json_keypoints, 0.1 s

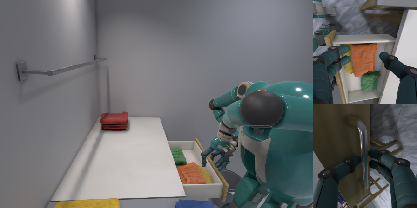R 161 -251 692, 80 20 -56, -57 0 -82, 13, tips 0 -16 145, 12 14 147, -12 14 147. L 302 2 872, 17 -6 -98, 98 -4 17, 55, tips 0 37 146, 12 -36 147, -12 -36 147. Base. Camera 668 642 1356, -13 -95 -29, -99 12 6
{"right": {"points": [64.5, -275.4, 759.2, 170.1, -250.8, 705.2, 151.4, -250.8, 678.4], "thumb": [0.0, -15.7, 145.3], "index": [11.5, 13.8, 146.7], "middle": [-11.5, 14.4, 146.7]}, "left": {"points": [281.9, 9.4, 989.9, 339.3, 0.3, 878.3, 265.0, 3.0, 865.4], "thumb": [0.0, 36.7, 145.9], "index": [11.5, -36.1, 146.8], "middle": [-11.5, -35.7, 146.7]}, "base": [0.0, 0.0, 0.000]}

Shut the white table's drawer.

{"right": {"points": [64.5, -275.4, 759.2, 167.8, -250.9, 701.9, 153.6, -250.9, 681.7], "thumb": [0.0, -11.7, 145.3], "index": [11.5, 8.8, 146.7], "middle": [-11.5, 9.4, 146.7]}, "left": {"points": [281.9, 9.4, 989.9, 339.1, 0.3, 878.3, 265.1, 3.0, 865.4], "thumb": [0.0, 36.6, 145.9], "index": [11.5, -36.7, 146.9], "middle": [-11.5, -36.0, 146.8]}, "base": [0.0, 0.1, 0.000]}
